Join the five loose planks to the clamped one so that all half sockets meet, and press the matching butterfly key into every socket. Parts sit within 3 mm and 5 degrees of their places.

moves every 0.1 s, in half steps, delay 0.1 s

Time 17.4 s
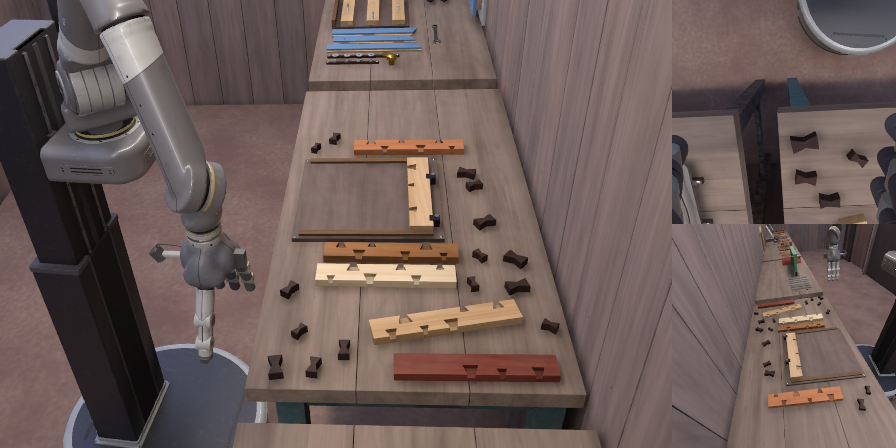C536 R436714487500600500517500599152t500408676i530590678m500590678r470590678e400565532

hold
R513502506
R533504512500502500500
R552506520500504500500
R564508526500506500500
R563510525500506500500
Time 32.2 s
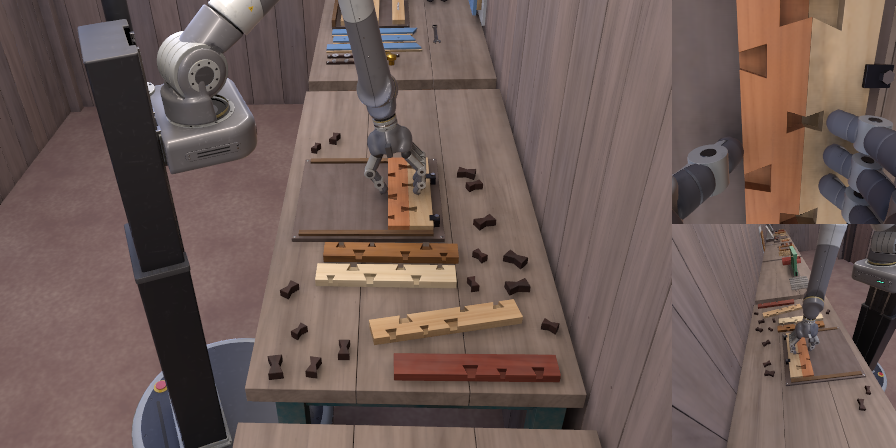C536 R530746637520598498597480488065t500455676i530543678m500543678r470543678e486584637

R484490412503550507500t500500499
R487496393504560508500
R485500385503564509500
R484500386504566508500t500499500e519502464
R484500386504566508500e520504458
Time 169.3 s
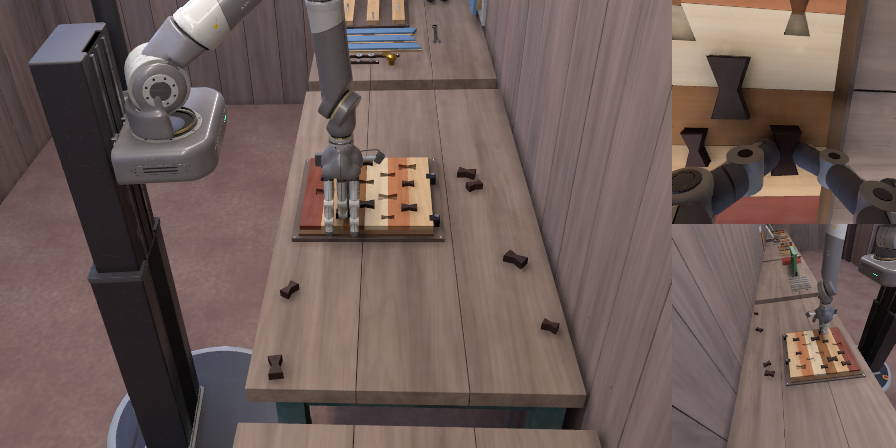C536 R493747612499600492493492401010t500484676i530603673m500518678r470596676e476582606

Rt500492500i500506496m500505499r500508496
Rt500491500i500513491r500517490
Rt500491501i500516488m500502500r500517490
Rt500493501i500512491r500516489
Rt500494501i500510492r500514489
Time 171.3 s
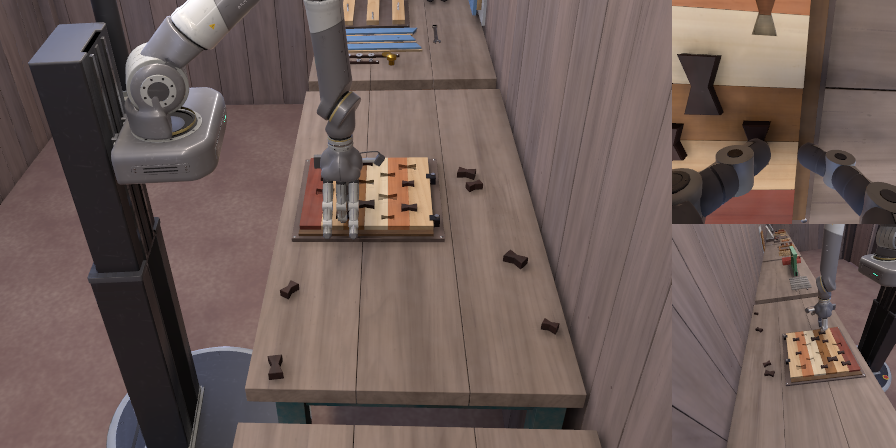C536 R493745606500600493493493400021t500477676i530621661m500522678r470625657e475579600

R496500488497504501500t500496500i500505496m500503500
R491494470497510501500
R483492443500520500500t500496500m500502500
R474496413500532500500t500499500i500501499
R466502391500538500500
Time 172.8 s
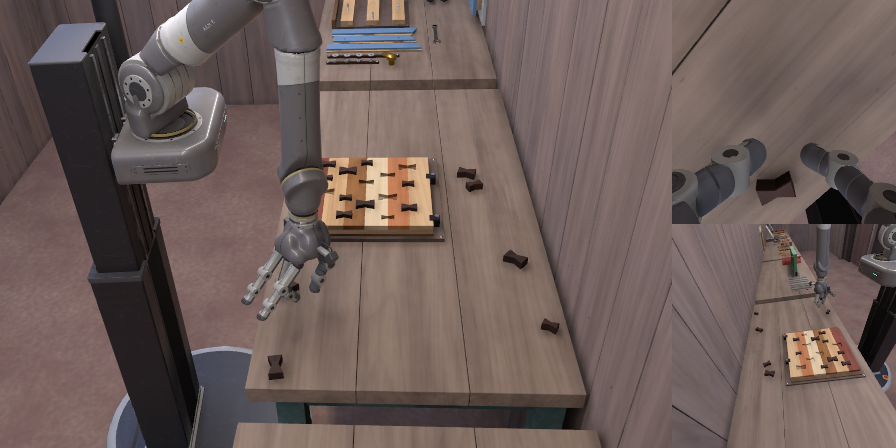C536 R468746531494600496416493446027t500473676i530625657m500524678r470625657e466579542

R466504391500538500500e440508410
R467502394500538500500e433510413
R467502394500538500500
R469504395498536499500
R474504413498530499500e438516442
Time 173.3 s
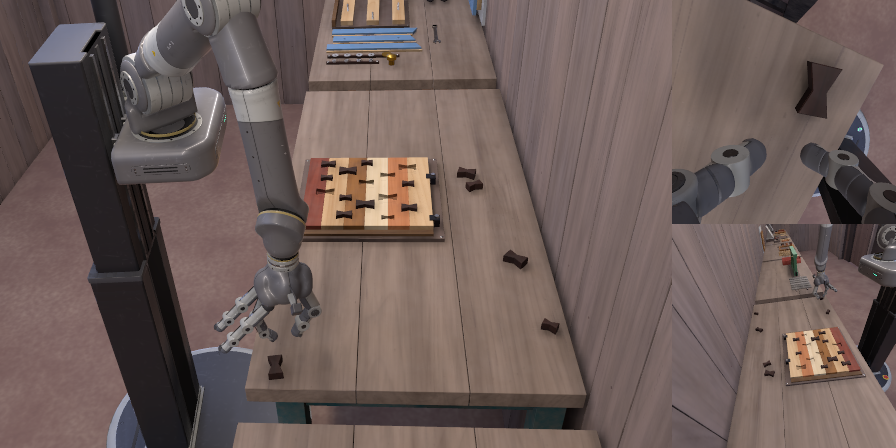C536 R459747502492600499402492480027t500473676i530625657m500524678r470625657e447582518

R480502439500522500500e444514454
R488500468500512500500e469508475
Re493502493
R503500499
hold
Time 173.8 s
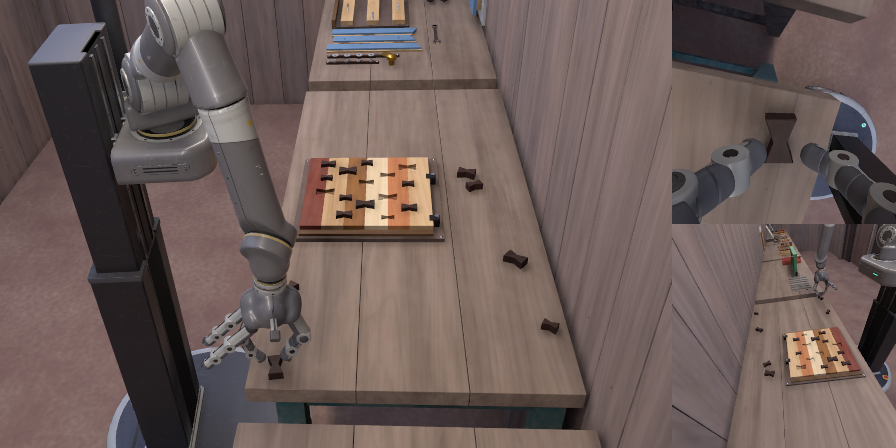C536 R456748494492600500401492490027t500473676i530625657m500524678r470625657e439584512

R500502500
R501514503e506512494
R502528504e511526488
R501530503e512526489
R499526502e514520493
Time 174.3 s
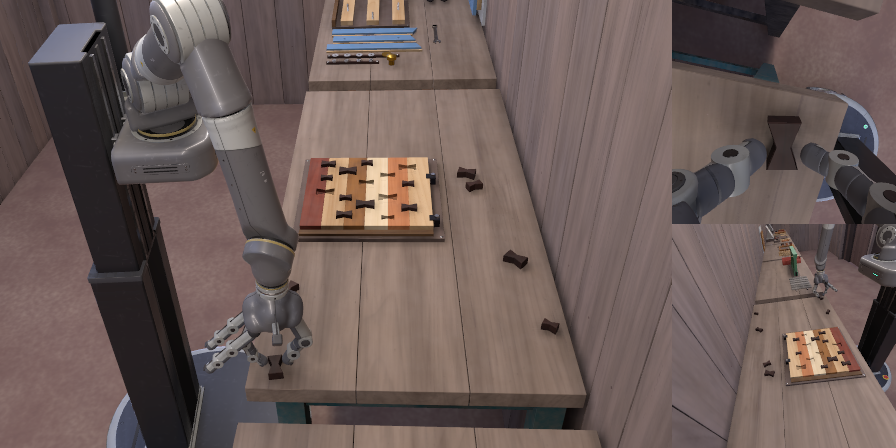C536 R456753494492600500401492490027t500473676i530625657m500524678r470625657e441588510

R499514502e511512498
R500504500e504504501
Re502500501
hold
Rt500504500m500496500
Rt500505500m500495500
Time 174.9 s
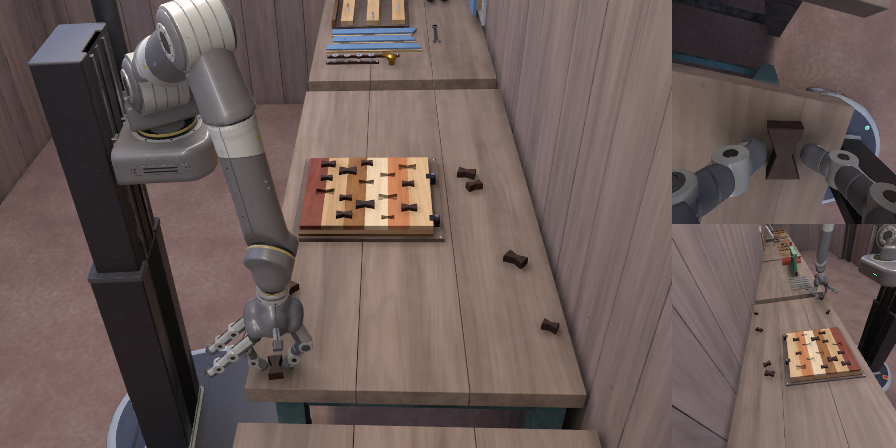C536 R456754494492600500401492490026t500474676i530625657m500523678r470625657e442590509

Rm500495500
Rt500505500m500495500
Rt500505500m500495500
Rm500495500
Rt500505500m500495500
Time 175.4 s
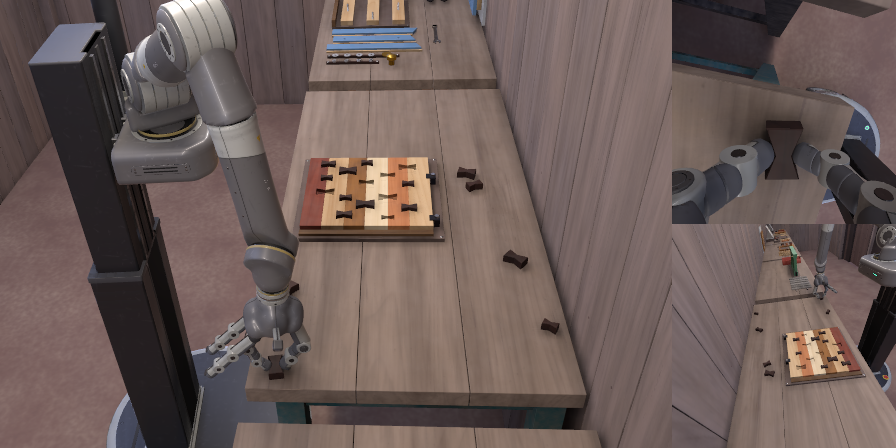C536 R456754494492600499401492490013t500480676i530625657m500517679r470625657e442590509

Rt500502499i500499501m500496498
Rt500505498i500496503m500491496r500497503
Rt500507497i500493506m500486494r500492507
R500496500t500508497i500493506r500492507
R502474504t500509497i500492506r500491507
R506450513500496500500i500492506r500491507
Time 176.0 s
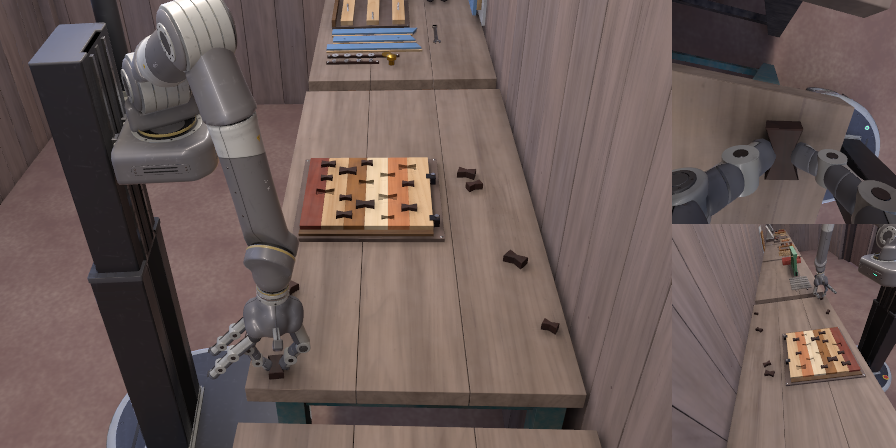C536 R456754494492600500401492490010t500481676i530618662m500515678r470618663e441588510

R515436543500488500500i500492506r500492506
R526436573500480500500i500492505r500493505
R539458598499472502500i500492505r500496502
R544482611501468503500i500493504r500498501
R545498616502468501500i500493504r500499500
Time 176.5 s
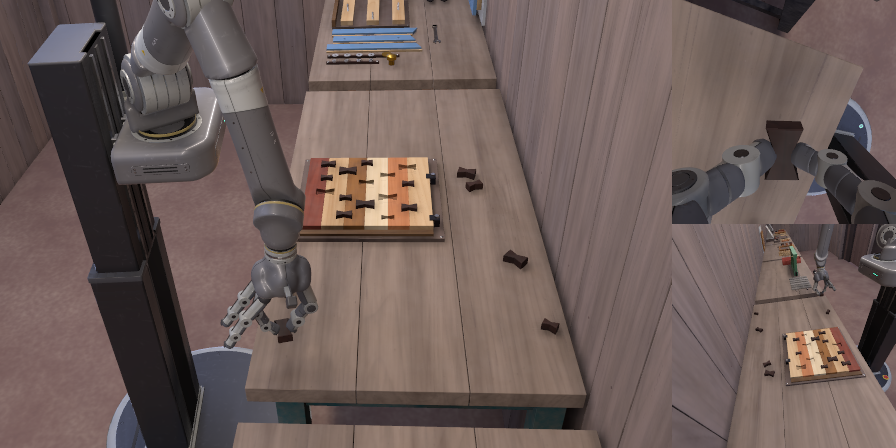C536 R463739512493600497404492473010t500481676i530606671m500515678r470607671e447575526

R545500616500468500500i500493503r500495503
R542500617500468500500
R541500619502468501500i500495502r500494503
R537500621503468499500i500496502
R533500620501466498500
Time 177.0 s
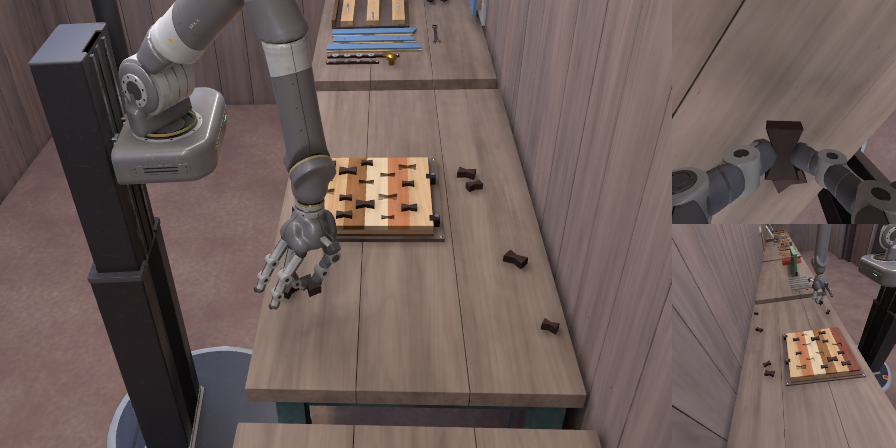C536 R476739544493600495417492445010t500481676i530597675m500515678r470601674e464573551

R528500621500466500500r500497501e538498609
R525500622500466500500r500496502
R519500623503466499500
R512500623503466499500r500496501
R508500623500468500500
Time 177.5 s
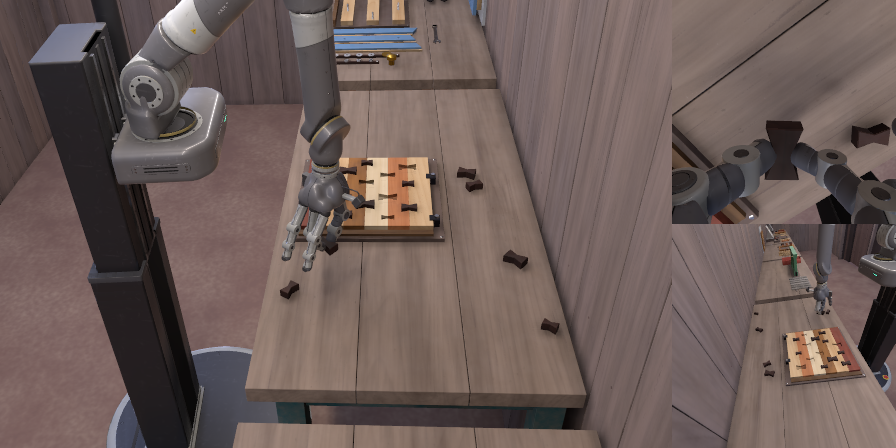C536 R483739577495600494439492421010t500481676i530595676m500515678r470597676e472573578

R503500626500468500500
R496500625502466501500
R493500623502466501500e494506578
R490500623501468498500e490508580
R489502625501468498500e493512565
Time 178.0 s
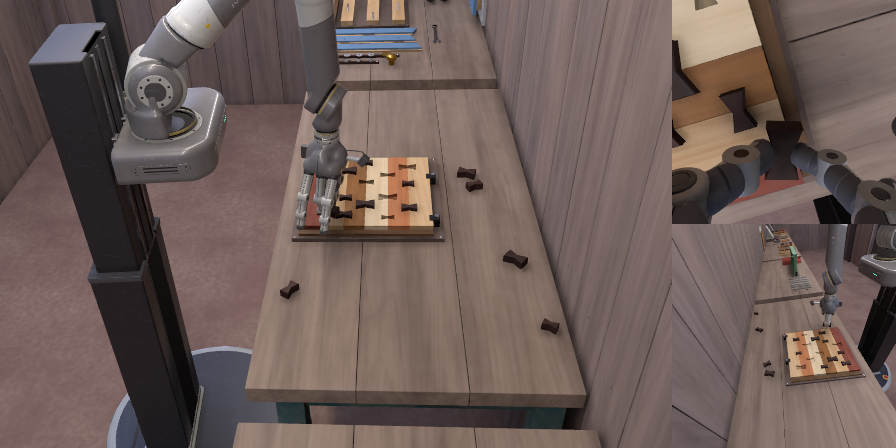C536 R483739612497600493467492406010t500481676i530595676m500515678r470594676e471574601

R489504618502468501500e497518555
R493508605502472501500e502522552
R494518578501478498500e506528545
R497526548501486498500e507528536
R497518522
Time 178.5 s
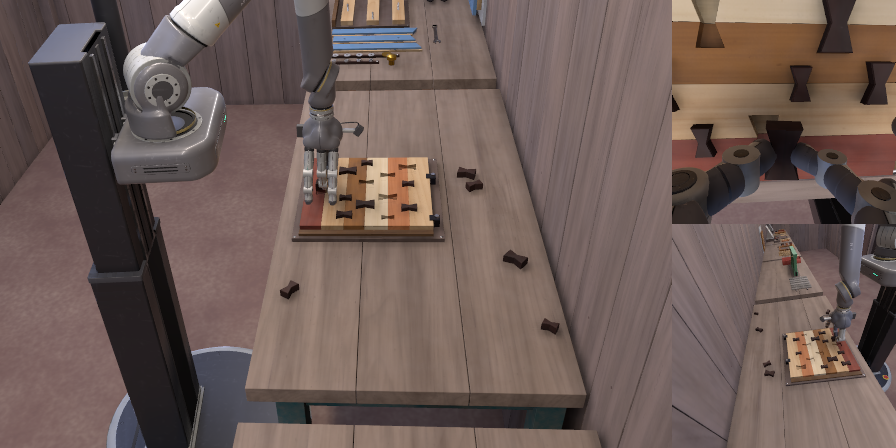C536 R481743639500600492492492401010t500481676i530595676m500515678r470594676e472581614

hold
R501498498
hold
hold
R501506498
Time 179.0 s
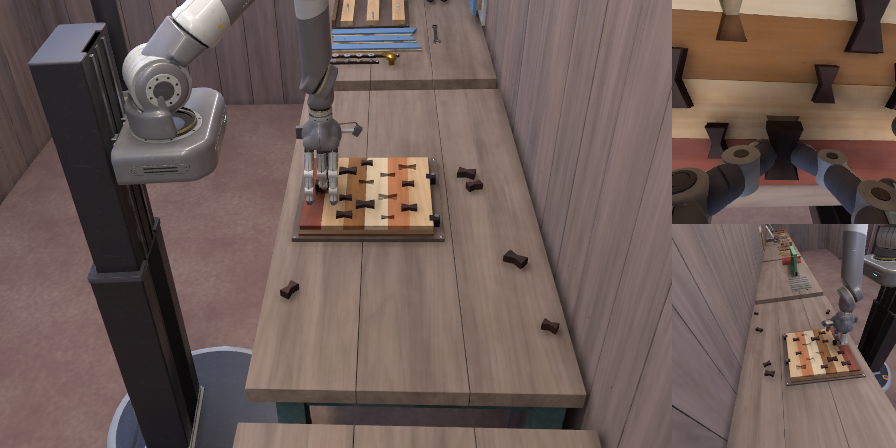C536 R481744641500600492493492401010t500481676i530595676m500515678r470594676e472581615

R499510497
R498510499
R500510500
R500510500
R500508500
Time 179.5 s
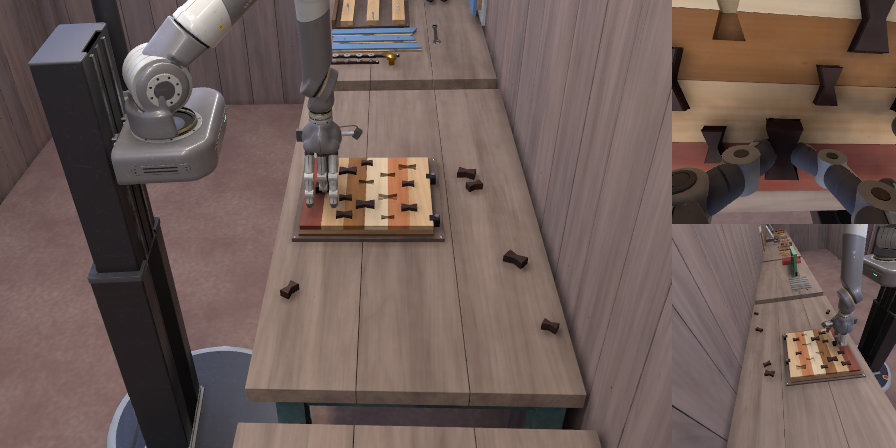C536 R481747640500600492493492401010t500481676i530595676m500515678r470594676e473584617

hold
hold
Rt500506498m500490497
Rt500502499m500497499
Rt500499500m500501500
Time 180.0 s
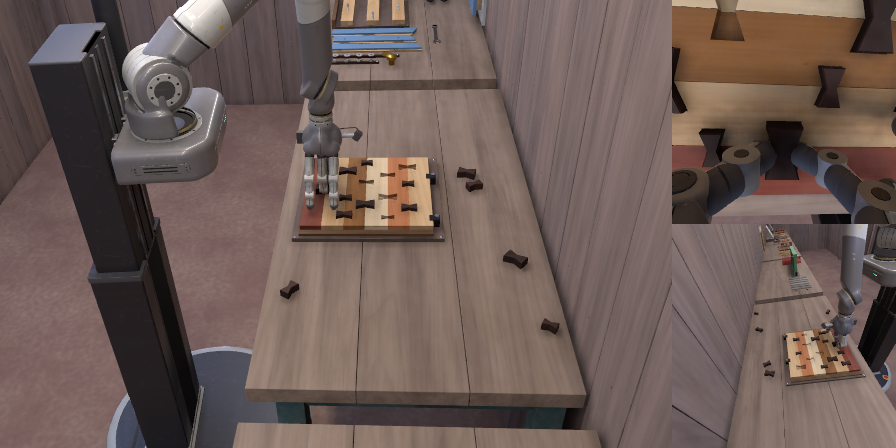C536 R481747641500600492493492401011t500482676i530595676m500516678r470594676e473584617

Rt500498500m500502500
Rt500496500m500503499
Rt500495500m500503499
Rt500493500i500515492m500505499r500514493
Rt500493500i500520489m500504500r500517491
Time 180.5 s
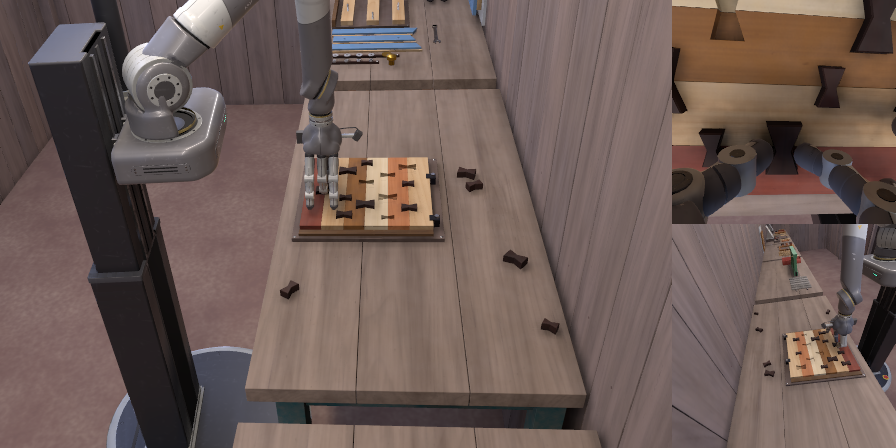C536 R481747641500600492493492401019t500477675i530597675m500520678r470596675e473584617

Rt500494500i500520488r500521488
Ri500515489r500515490
Rt500497501i500511491r500512491
R499492497i500508493r500509493
R500482493i500505496
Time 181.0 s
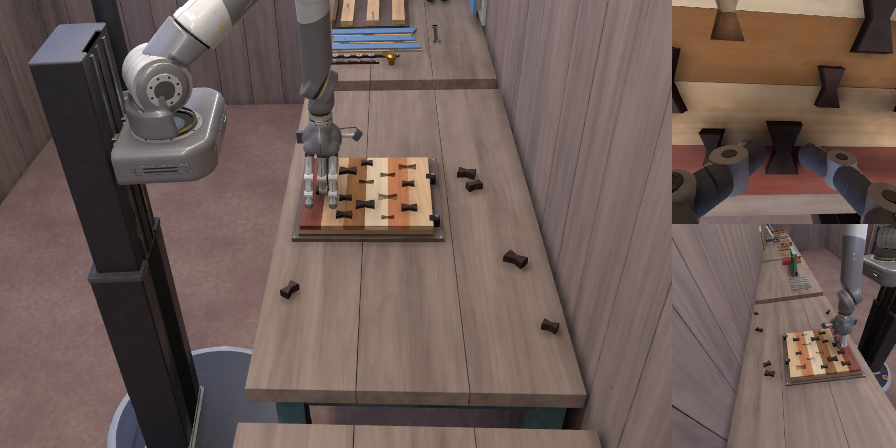C536 R481747640500600493493493401027t500472676i530622659m500522678r470621660e473583617

R500478486t500502500r500504497
R498480477t500503500
R498490474
R498500474t500502500
R499506483
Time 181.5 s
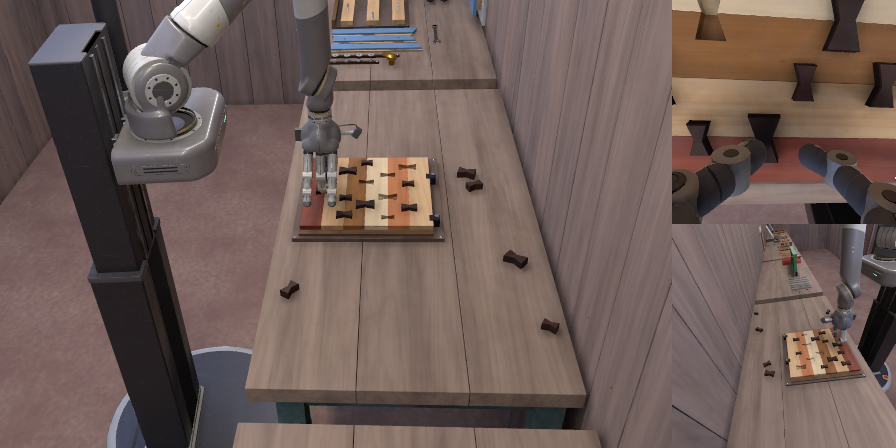C536 R480743635500600493493493401025t500474676i530624657m500522678r470625657e471579612

R500510493t500501500
R500512500
R499510502
hold
R499504497
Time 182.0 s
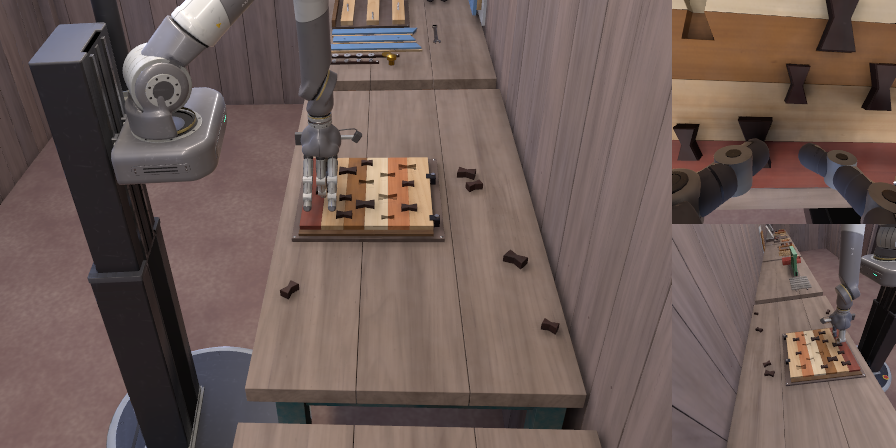C536 R480745634500600493493493400023t500476676i530624657m500522678r470625657e472581614

hold
hold
R499480497t500499501
R499460497t500498501
R500468500t500499500
hold
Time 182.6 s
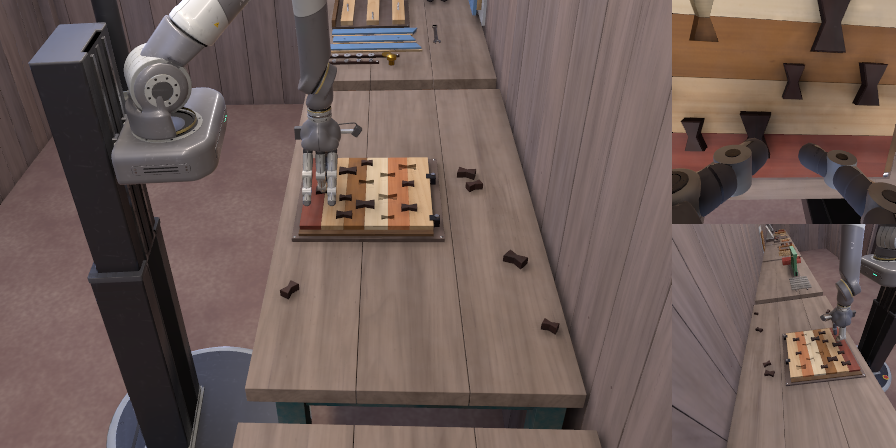C536 R480739634500600493493493401025t500474676i530624657m500522678r470625657e470577609

hold
R500500500t500501500
B500500499
B500500490
B500500477
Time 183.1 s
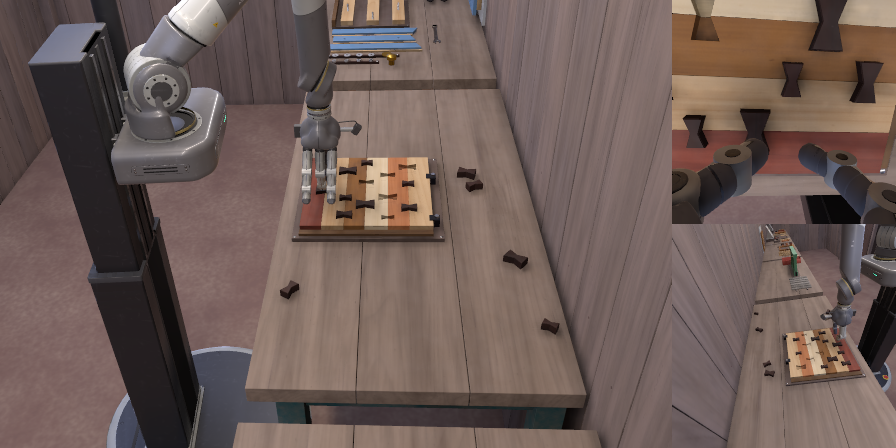C536 R481739633500600492492492401024t500475676i530624657m500522678r470625657e470577608

B500500470
R502500497 B500500476
B503500489
R498500503 B512500498
B524500499
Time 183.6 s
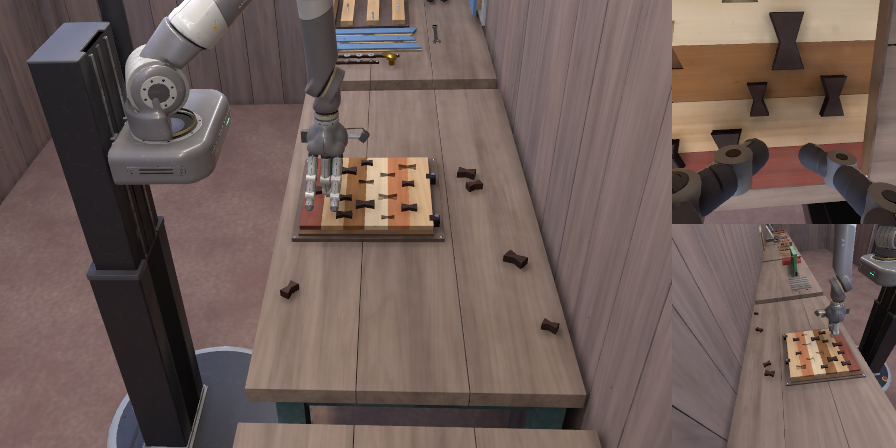C536 R486739627499600493486493401024t500475676i530624657m500522678r470625657e474577602

B528500497
R507502497499500502500 B521500496
hold
hold
hold
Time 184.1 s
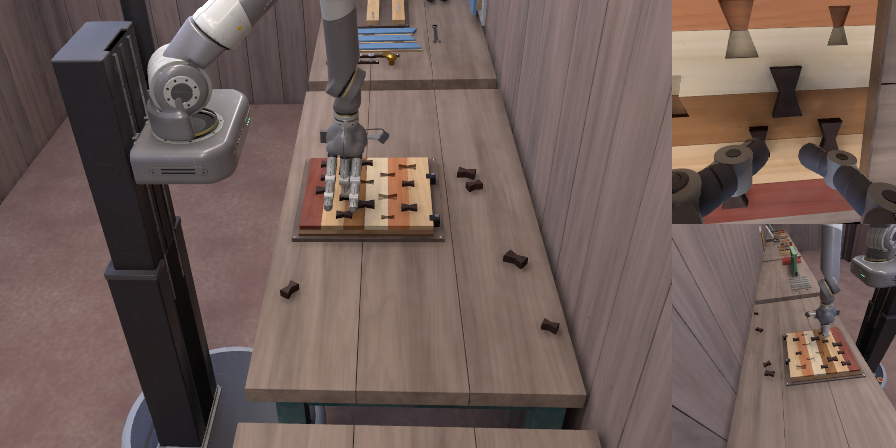C536 R495739625499600492485492402024t500475676i530624657m500522678r470625657e483577601

hold
hold
hold
hold
R526500508500496500500
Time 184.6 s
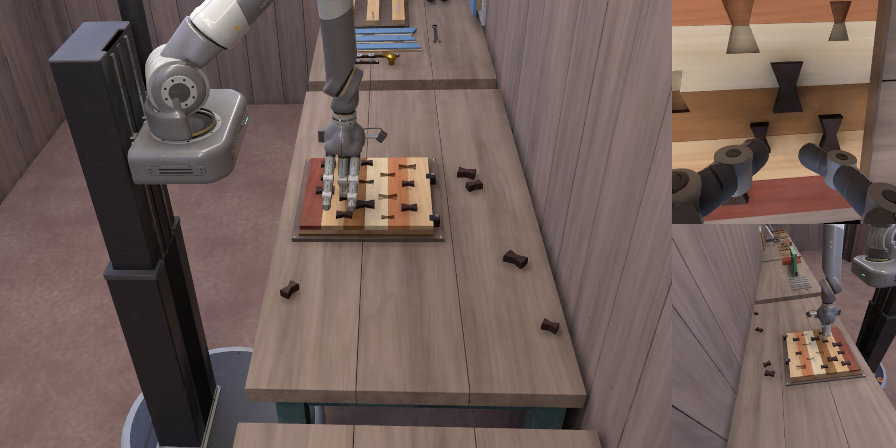C536 R495739625499600492485492401024t500475676i530624657m500522678r470625657e483577601

R558502514500492500500
R584504522500488500500
R602504527500484500500
R612502531500482500500
R616504531500482500500
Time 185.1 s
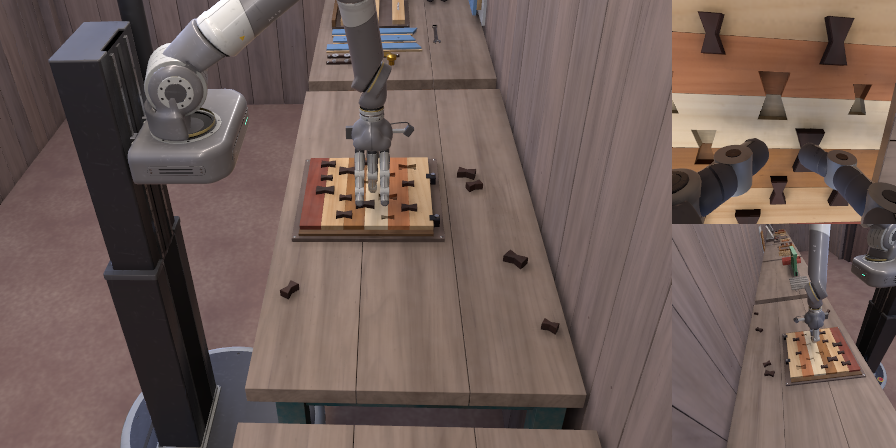C536 R518740632499600491498491400024t500475676i530624657m500522678r470625657e493587593

R618504532501482498500
R618502532501484498500e533558493
R619502531501484498500e532564502
R618504532501482498500e530570505
R618504532501482498500e533586500
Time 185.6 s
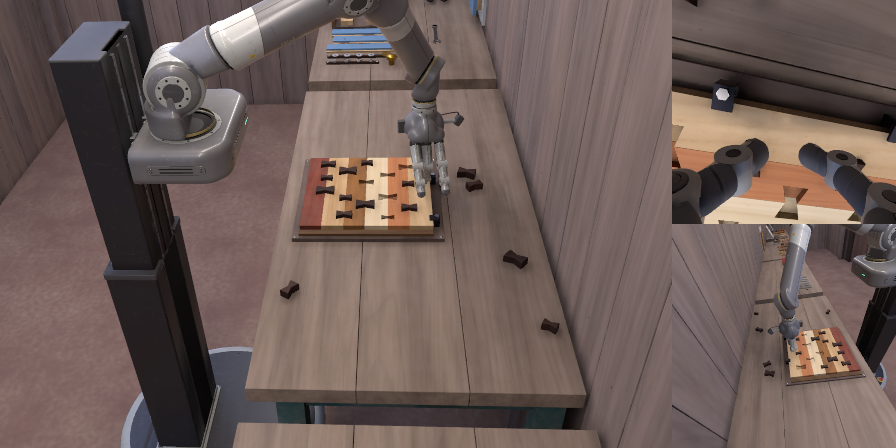C536 R551741640500600492515492401024t500475676i530624657m500522678r470625657e503605591

R616504531502482497500e531594504
R605510529502484497500e523596515
R592514527501486496500e515594524
R569522522499490497500e506584530
R546530514499492497500e502572526
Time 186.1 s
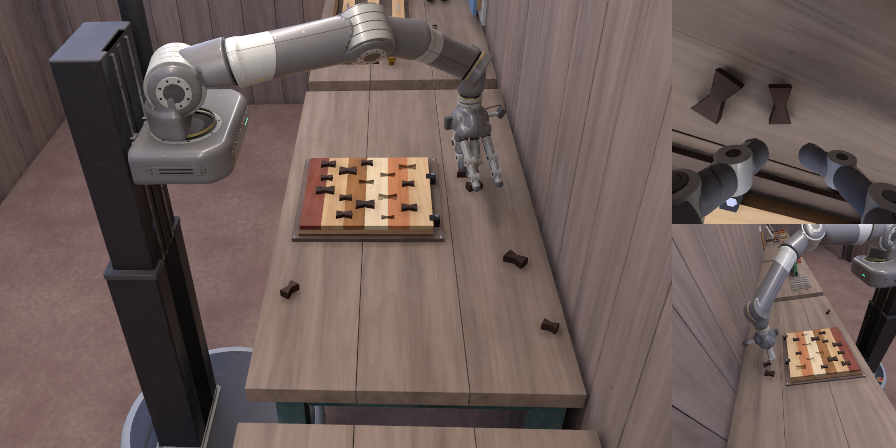C536 R578744647501600492528492404024t500475676i530624657m500522678r470625657e508632596

R525528509
hold
hold
R499498504
R501500503
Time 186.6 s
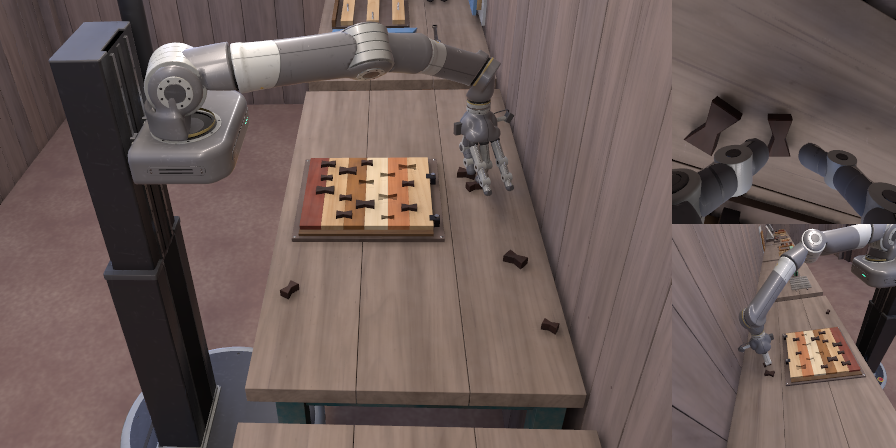C536 R581747648502600492530492405024t500475676i530624657m500522678r470625657e508638598

hold
R500510500
R499524502
R498532503
R499530502
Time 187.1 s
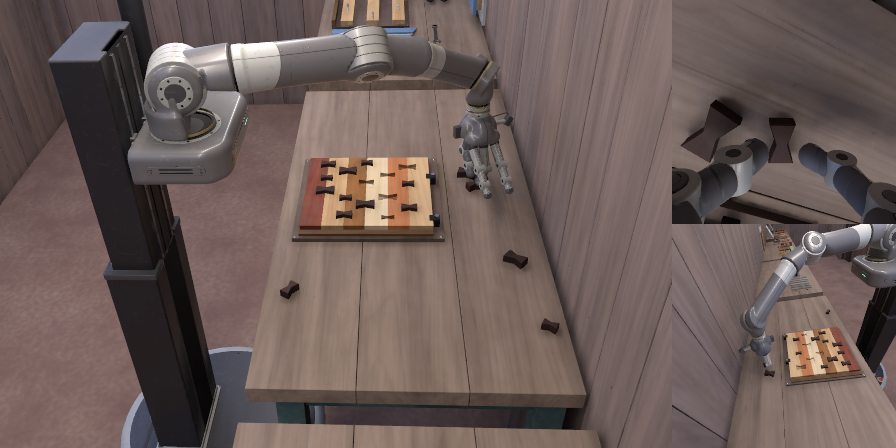C536 R581752649502600492530492405024t500475676i530624657m500522678r470625657e508642599

R500520500
R501508498
hold
hold
Rt500501500
Rt500505500m500496501
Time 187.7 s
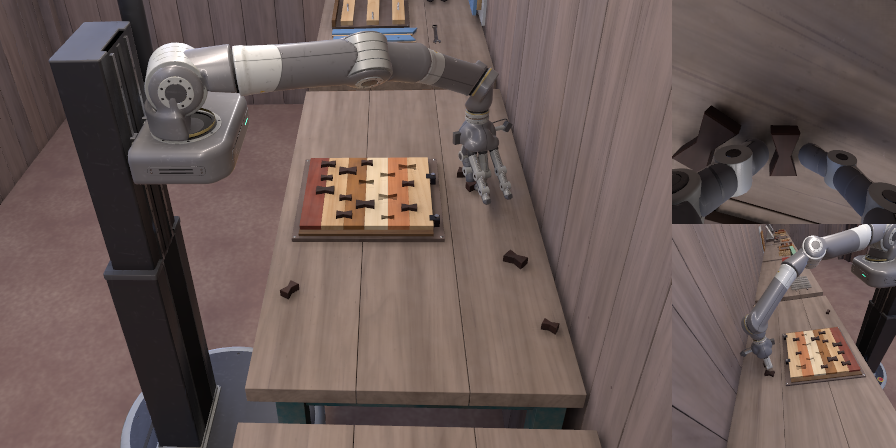C536 R581755648503600492530492405024t500475676i530624657m500522678r470625657e508644600

R501498498
Rt500505500m500495500
Rt500505500m500494500
Rt500505500m500494500
Rt500505500m500494500
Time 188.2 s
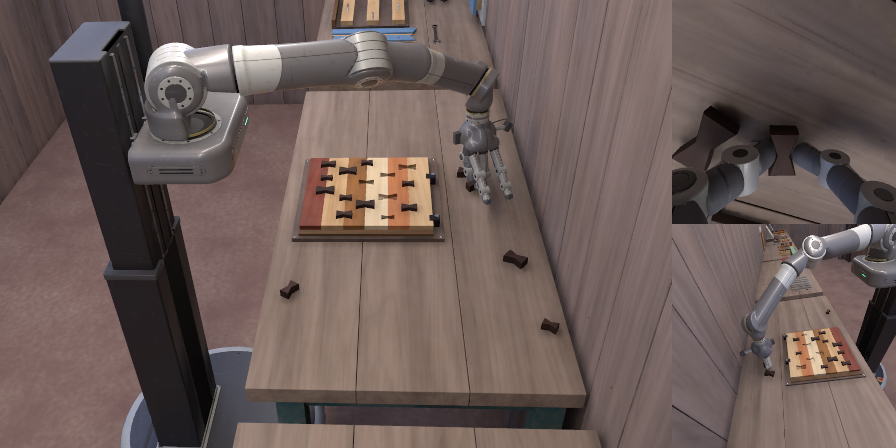C536 R581754648503600492530492405011t500482676i530624657m500516679r470625657e508644600

Rt500501499m500498499
Rt500504498i500499501m500493497r500499501
Rt500507497i500495504m500488495r500495504
Rt500509497i500493506m500486494r500492507
R497486501i500493506r500492506
R494464501t500509497i500492506r500492506
R479444503502504501500i500492506r500492506
